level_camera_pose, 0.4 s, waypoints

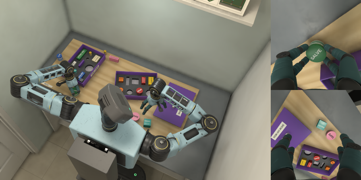R 150 1356 699, 0 100 0, -95 0 -33, 112, tips 19 -66 131, 19 66 131, -19 66 131, -19 -66 131. L -344 1504 888, 6 99 -11, -48 12 87, 34, tips 19 25 130, 19 -25 131, -19 -25 131, -19 26 131. Base. Camera 1555, 3 86 51, 100 -3 0
R537839425500600500405500467112t500500500i500500500m500500500r500500500 L414876472506599489452512587034t500500500i500500500m500500500r500500500 B500500500

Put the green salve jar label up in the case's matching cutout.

L435859472505599489460512591020t500494499i500510497m500510498r500488497
